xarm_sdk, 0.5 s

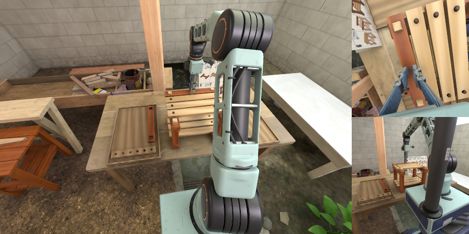R 614 -64 981, -1 0 -100, -100 1 1, 16. Base. Camera -3 124 1457, 65 -10 -75, -15 -99 0
arm.set_servo_cartesian([613.7, -63.9, 981.2, 179.7, 0.2, -90.5])
arm.set_gripper_position(99)
base.move(0.0, 0.0, 0.0)

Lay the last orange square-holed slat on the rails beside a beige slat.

arm.set_servo_cartesian([611.0, -17.5, 1043.1, 179.7, 0.0, -78.6])
arm.set_gripper_position(328)
